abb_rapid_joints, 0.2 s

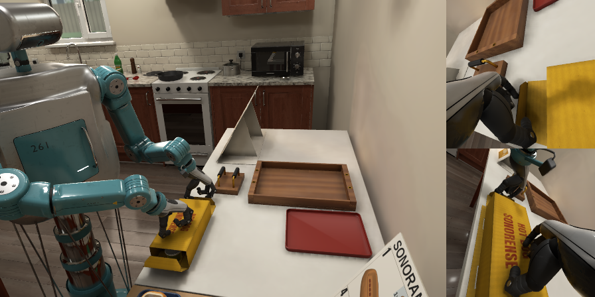R joints 64 -8 -86 56 78 -46 -29, 425 171 60, 1 1 -100, 7 100 1, 29, tips 16 17 107, 16 78 107, 6 43 74. L joints -9 15 6 121 -5 -103 69, 308 359 21, -8 -24 -97, -30 -92 26, 28, tips 16 -17 107, 16 -77 108, 6 -44 75. Torso joints 417. Base. Camera 1086 -250 670, -66 63 -41, 71 70 -7
T_ROB_R: MoveAbsJ [63.6,-7.7,-86.0,56.5,77.9,-46.3,-28.7], vmax, fine, tool0;
T_ROB_R: g_MoveTo 28.6;
T_ROB_R: Set_thumb [15.8,17.0,106.6];
T_ROB_R: Set_index [16.0,77.6,107.4];
T_ROB_R: Set_middle [6.3,43.4,74.3];
T_ROB_L: MoveAbsJ [-8.7,14.8,6.0,121.4,-5.3,-103.1,68.7], vmax, fine, tool0;
T_ROB_L: g_MoveTo 28.0;
T_ROB_L: Set_thumb [15.6,-17.2,106.7];
T_ROB_L: Set_index [16.0,-76.8,107.7];
T_ROB_L: Set_middle [6.2,-43.6,74.8];
Set_torso [417.0];
Set_base [0.0,0.0,0.0];

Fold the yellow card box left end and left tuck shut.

T_ROB_R: MoveAbsJ [62.8,-8.2,-86.2,54.7,78.2,-46.0,-30.2], vmax, fine, tool0;
T_ROB_R: g_MoveTo 33.3;
T_ROB_R: Set_thumb [15.2,14.0,106.6];
T_ROB_R: Set_index [15.1,83.0,110.0];
T_ROB_R: Set_middle [6.3,43.5,74.5];
T_ROB_L: MoveAbsJ [-9.2,13.5,1.7,119.7,-13.7,-100.5,73.3], vmax, fine, tool0;
T_ROB_L: g_MoveTo 28.5;
T_ROB_L: Set_index [16.0,-76.7,107.7];
T_ROB_L: Set_middle [6.9,-43.6,74.4];
